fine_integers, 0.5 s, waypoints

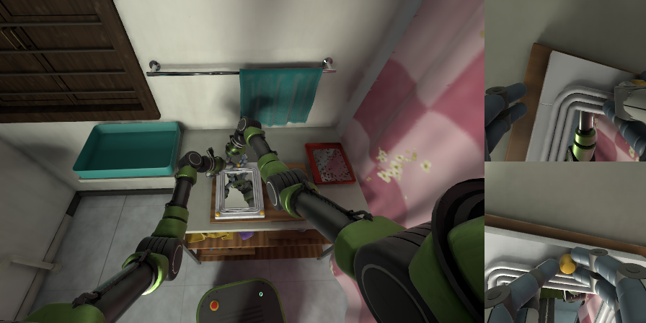R 673 -107 837, 1 -7 -100, 15 -99 7, 13, tips 0 -15 145, 12 15 147, -12 15 147. L 649 -25 829, 31 -20 -93, -2 -98 20, 80, tips 0 49 145, 12 -48 146, -12 -48 147. Base. Head -11 54. Camera 104 -14 1663, 57 -12 -81, -20 -98 0
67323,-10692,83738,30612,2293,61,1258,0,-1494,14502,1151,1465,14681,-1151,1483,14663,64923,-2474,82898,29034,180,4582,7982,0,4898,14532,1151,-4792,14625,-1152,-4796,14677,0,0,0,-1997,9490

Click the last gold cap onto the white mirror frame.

67352,-10675,83722,30601,2293,33,0,0,-1055,14344,1151,985,14512,-1152,997,14508,64778,-2386,82064,29344,320,4395,6532,0,4399,14631,1151,-4826,14625,-1151,-4830,14676,-17,22,-5,-2002,9494
